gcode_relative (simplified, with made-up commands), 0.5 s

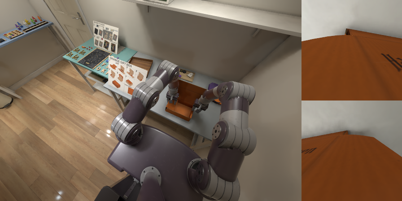R 504 -117 87, 1 1 -100, 5 -100 -1, 36. L 495 93 58, -1 -12 -99, 4 -99 12, 56. Base. Camera 0 33 857, 45 25 -86, 49 -87 0

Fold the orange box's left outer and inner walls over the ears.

T2 G91 G1 X0.1 Y15.3 Z-22.2 A5.7 B0.2 C0.0 S31.4
